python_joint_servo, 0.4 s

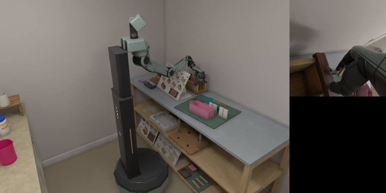R joints -21 52 50 -48 -98 60, 783 100 144, -12 -27 -95, 61 -78 15, 23, tips 19 27 149, 20 86 150, 8 53 89, -13 49 79. Torso joints 671. Base. Camera -575 -1562 1080, 35 81 -47, 91 -42 -5
arm.servo_j([-0.368, 0.907, 0.874, -0.841, -1.702, 1.047])
arm.gripper.move(0.023)
arm.move_thumb(0.019, 0.027, 0.149)
arm.move_index(0.020, 0.086, 0.150)
arm.move_middle(0.008, 0.053, 0.089)
arm.move_ring(-0.013, 0.049, 0.079)
torso.move(0.671)
base.move(0.000, 0.000, 0.000)

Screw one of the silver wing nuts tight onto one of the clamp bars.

arm.servo_j([-0.364, 0.751, 1.232, -0.715, -1.757, 0.876])
arm.move_thumb(0.020, 0.027, 0.149)
arm.move_index(0.020, 0.085, 0.150)
arm.move_ring(-0.013, 0.048, 0.080)
